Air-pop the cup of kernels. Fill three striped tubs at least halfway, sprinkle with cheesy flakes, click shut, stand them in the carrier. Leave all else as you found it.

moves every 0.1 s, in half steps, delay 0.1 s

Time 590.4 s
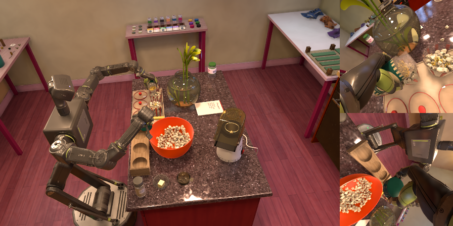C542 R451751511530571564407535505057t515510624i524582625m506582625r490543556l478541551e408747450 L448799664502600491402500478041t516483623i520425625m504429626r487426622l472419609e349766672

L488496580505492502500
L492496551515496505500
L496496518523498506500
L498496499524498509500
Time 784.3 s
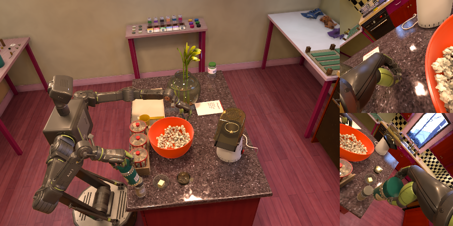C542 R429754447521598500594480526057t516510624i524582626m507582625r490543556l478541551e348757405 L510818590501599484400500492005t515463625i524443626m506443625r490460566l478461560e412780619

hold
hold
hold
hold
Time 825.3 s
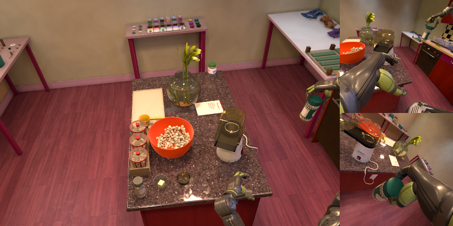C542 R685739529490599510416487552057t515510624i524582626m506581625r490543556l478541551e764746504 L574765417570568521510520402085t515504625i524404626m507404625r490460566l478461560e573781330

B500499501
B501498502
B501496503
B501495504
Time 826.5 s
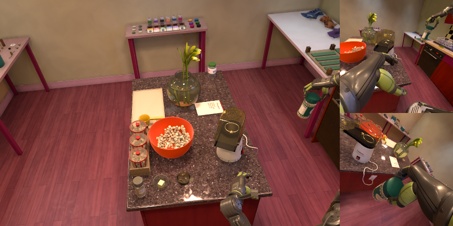C542 R684739535490599510414486548057t515510624i524582626m506581625r490543556l478541551e764746513 L578765417569568524514520403085t515504625i524404626m507404625r490460566l478461560e581781330

B501491508
B501492508
B501492507
B501493506
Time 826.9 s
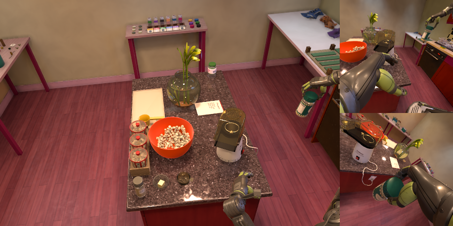C542 R682739538490599510412487546057t515510624i524582626m506581625r490543556l478541551e763746518 L580765418568568526517520403085t515504625i524404626m507404625r490460566l478461560e585781331

B501494505
B501495504
Rt504533493i498484498m500484496 B500497503
hold
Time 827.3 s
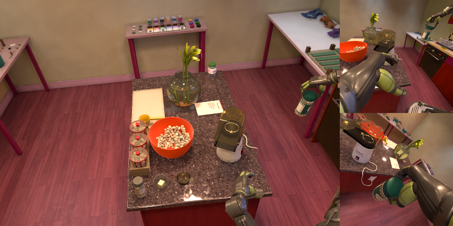C542 R682739540490599509412487545057t515510624i524582626m506581625r490543556l478541551e763746521 L581765418568568527518520404085t515504625i524404626m507404625r490460566l478461560e588781331

B500499500
B501498501
B501497503
B501496504
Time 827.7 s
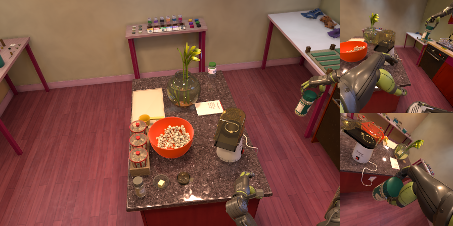C542 R682739540490599510412486545057t517510624i524582626m506581625r490543556l478541551e763746522 L581765418568568527518520404085t515504625i524404626m507404625r490460566l478461560e589781332

B501494505
Rt501533493 B501492506
B501491508
B501491508
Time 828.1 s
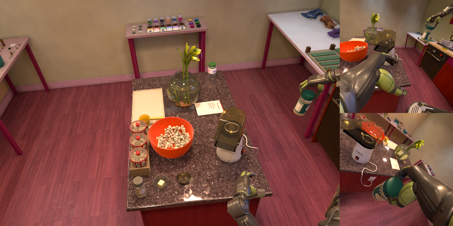C542 R681739542490599509411487543057t516510624i524582626m506581625r490543556l478541551e763746525 L582765418568568528520520404085t515504625i524404626m507404625r490460566l478461560e591781332

B501491508
B501490508
B501490509
B502490509
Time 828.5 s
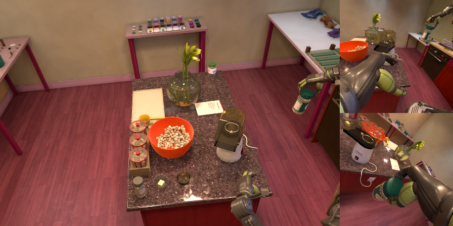C542 R680739545489599509410487541057t516510624i524582626m506581625r490543556l478541551e762746530 L585765419567568530522520405085t515504625i524404626m507404625r490460566l478461560e595781333

B502490508
B501491508
B501492507
B501493506
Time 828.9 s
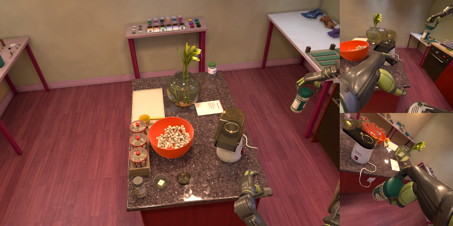C542 R679739548489599509409487539057t516510624i524582626m506581625r490543556l478541551e761746535 L587765420566568532525520405085t515504625i524404626m507404625r490460566l478461560e599781334

B501494505
B501496504
Rt500533493m501484496 B500497503
hold
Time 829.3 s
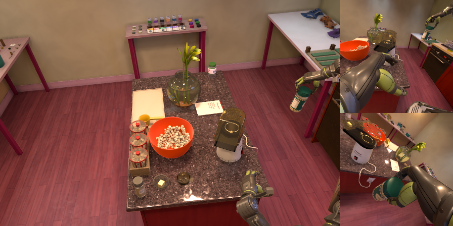C542 R678739550489599508408486537057t516510624i524582626m506581625r490543556l478541551e761746538 L588765420565568533526520406085t515504625i524404626m507404625r490460566l478461560e602781334

B500499501
B501498501
B501497503
Rt503532494i498485498 B501495504
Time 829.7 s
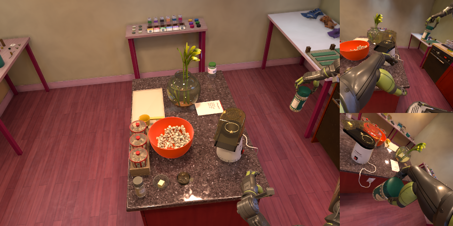C542 R678739550489599509408486537057t514510624i524582626m507582625r490543556l478541551e760746539 L588765420565568533527520406085t515504625i524404626m507404625r490460566l478461560e603781334

B501494505
B501493506
B501492507
B501490508
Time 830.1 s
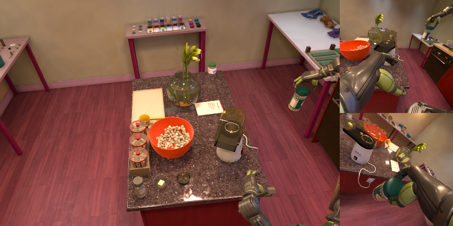C542 R677739552489599508407487535057t514510624i524582626m507582625r490543556l478541551e760746542 L589765420565568534528520406085t515504625i524404626m507404625r490460566l478461560e605781335

Rt503533493i498484498 B501490509
B501490509
B502490509
B502490508
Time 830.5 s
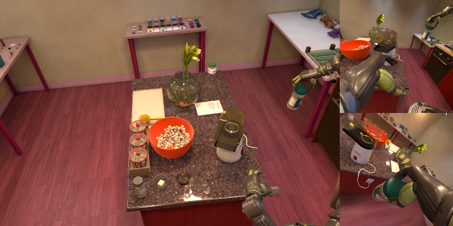C542 R676739555489599508407486533057t515510624i524582626m507582625r490543556l478541551e759746547 L592765421564568536531520407085t515504625i524404626m507404625r490460566l478461560e610781336

B501491508
B501491508
B501492507
B501493506
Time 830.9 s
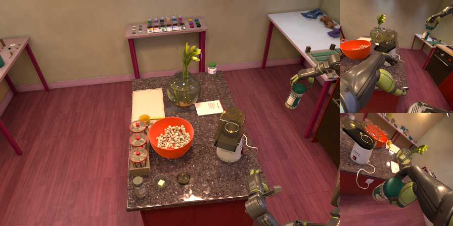C542 R674739558488599508406487531057t515510624i524582626m507582625r490543556l478541551e757746552 L593765422563568537533520408085t515504625i524404626m507404625r490460566l478461560e614781337

B501495505
Rt504533493m499483496 B501496504
hold
B500499501
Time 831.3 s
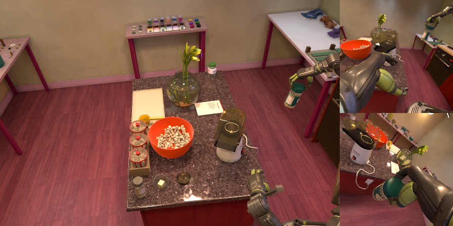C542 R673739560488599507405487529057t515510624i524582626m506582625r490543556l478541551e756746555 L594765422562568538534520408085t515504625i524404626m507404625r490460566l478461560e616781338

B500499501
B500497502
B500496503
B501494504
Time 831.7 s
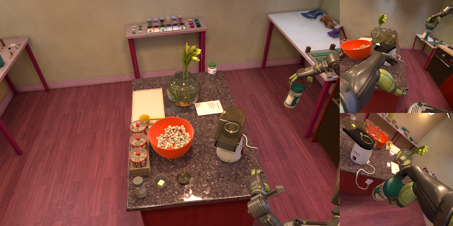C542 R673739559488599508405487529057t516510624i524582626m506581625r490543556l478541551e756746556 L595765422562568538535520408085t515504625i524404626m507404625r490460566l478461560e617781338

B501493506
B501492507
B501491508
B502491508
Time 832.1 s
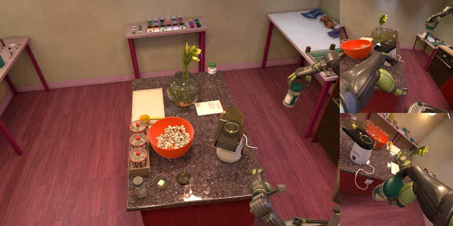C542 R672739562488599507405487527057t516510624i524582626m506581625r490543556l478541551e755746559 L596765423562568539536520409085t515504625i524404626m507404625r490460566l478461560e620781340

B502490508
B501490508
Rt501533493 B501490509
B501491509
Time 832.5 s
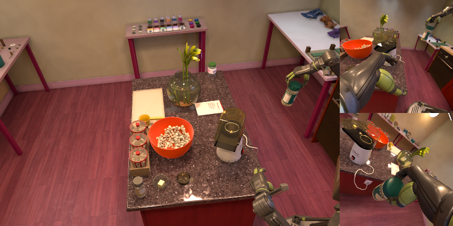C542 R670739565488599507404487525057t516510624i524582626m506581625r490543556l478541551e754746564 L598765424561568541539520410085t515504625i524404626m507404625r490460566l478461560e624781341

B501491508
B501492506
B501494505
B501495504
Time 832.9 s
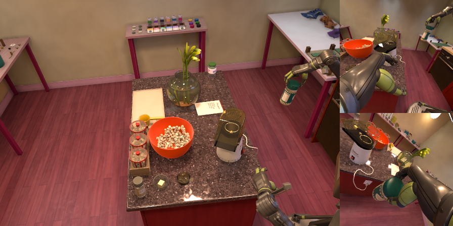C542 R669739567488599507404486523057t515510624i524582626m506581625r490543556l478541551e752746569 L600765425560568542541520411085t515504625i524404626m507404625r490460566l478461560e627781343

B501496503
hold
B502497503
B508490509
